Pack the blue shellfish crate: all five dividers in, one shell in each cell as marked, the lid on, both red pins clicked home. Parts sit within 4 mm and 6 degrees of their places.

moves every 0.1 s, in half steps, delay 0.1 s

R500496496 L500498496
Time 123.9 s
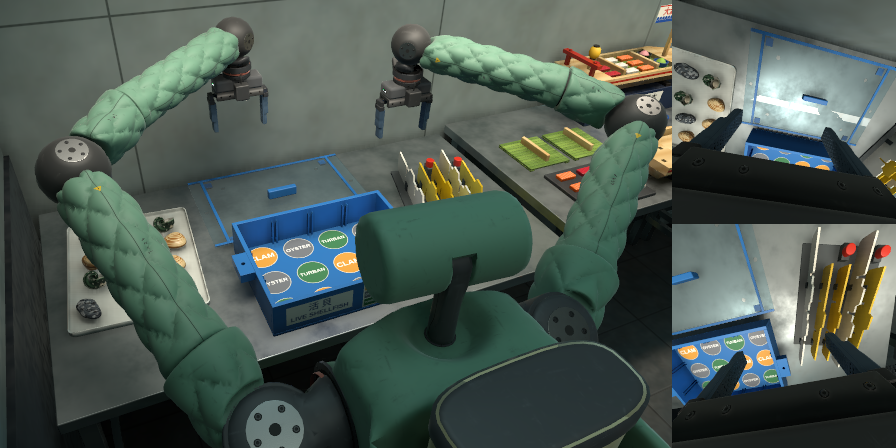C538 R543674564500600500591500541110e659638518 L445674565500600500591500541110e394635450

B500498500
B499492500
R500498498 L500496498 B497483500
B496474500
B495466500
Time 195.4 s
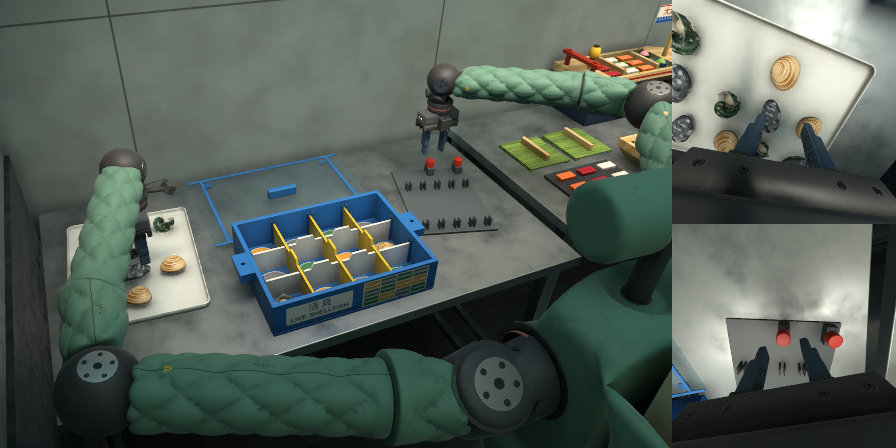C538 R574714611500600500591500541044e691649561 L394717491501600500546500411049e426666368

L482522505
hold
hold
hold
L504522498
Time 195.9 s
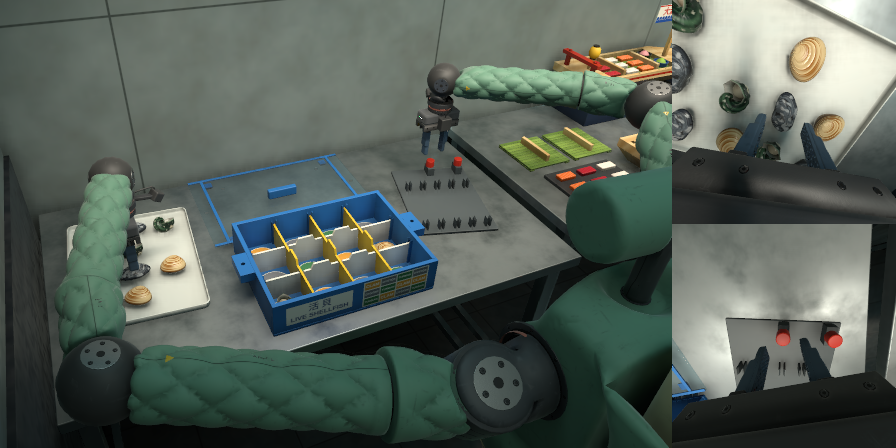C538 R574714611500600500591500541044e691649561 L391721492500600500547500411049e426666370

L504544498500502500496
L504550496
L504538498500500500496
L504520498
L502508500500500500496
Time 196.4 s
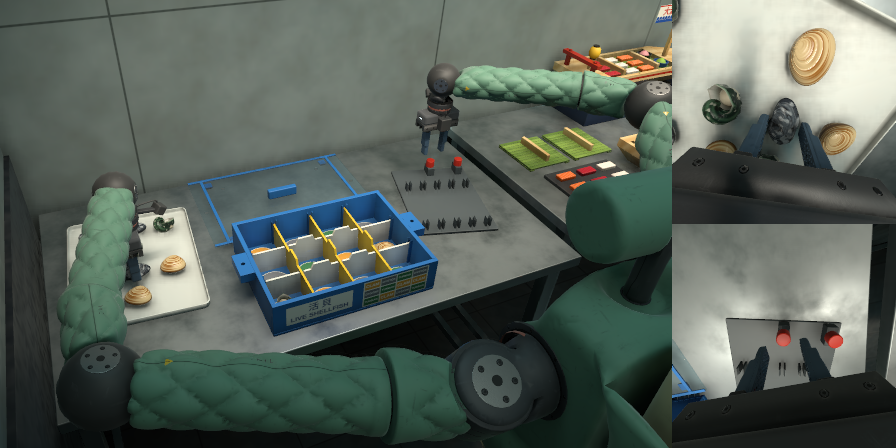C538 R574714611500600500591500541044e691649561 L391731492500600500546500411043e425669369

hold
L502498500502500502496
hold
L504496498500500500496
hold
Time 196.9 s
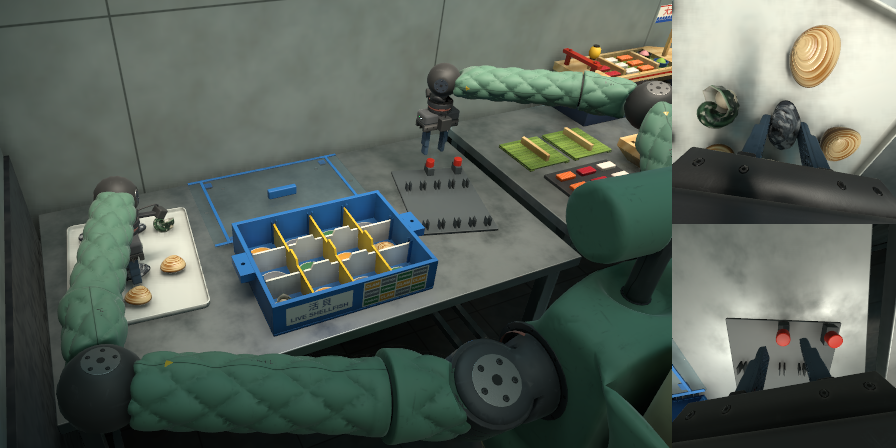C538 R574714611500600500591500541044e691649561 L391732492500600501546501411038e425669369

hold
L502470500
L504442500e501480516
L520418505e501474520
L541414512500494500500e501474524
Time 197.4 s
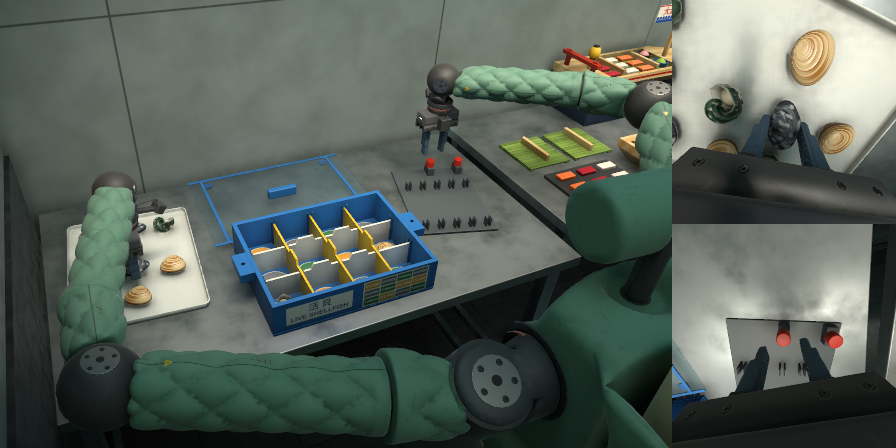C538 R574714611500600500591500541044e691649561 L391725492500600500546500411037e426667369

L561428519500474500500e501476526
L575448526500452500500e501476528
L583468528500442500500e500482534
L588474530500438500500e500482538
L588480530500438500500e502478536
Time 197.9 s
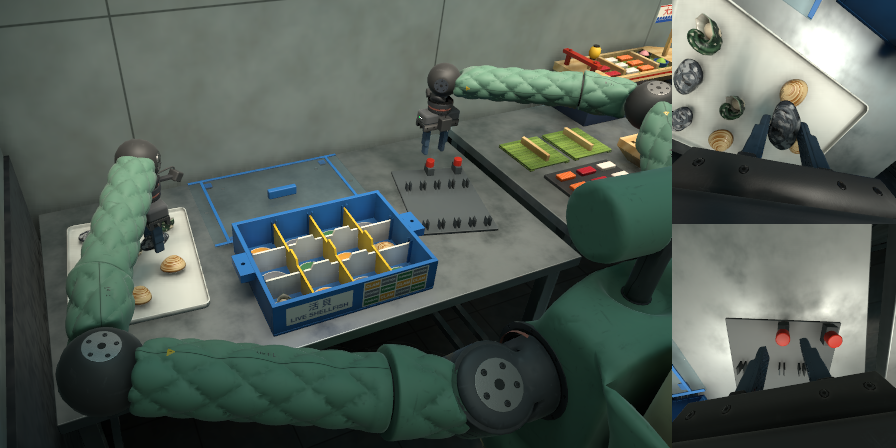C538 R574714611500600500591500541044e691649561 L408711498499600500573501431037e426662372

L585480528500440498500
L587482528500440498500
L590484530500438500500
L590486532500438500500e504472548
L590486530500440500500
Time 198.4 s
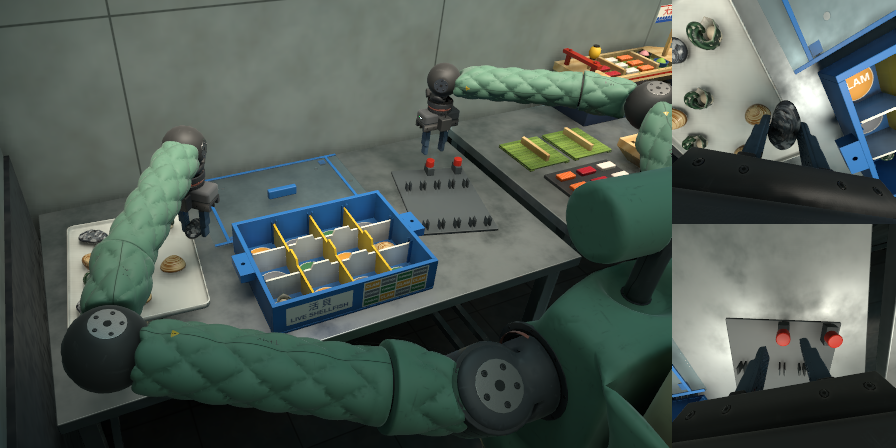C538 R574714611500600500591500541044e691649561 L428708505499600500596500474037e427658378

L590486530500440500500
L592490530500438500500
L590490532502438498500e509472558
L590492530502440498500e511468558
L590490530500438500500e513468563
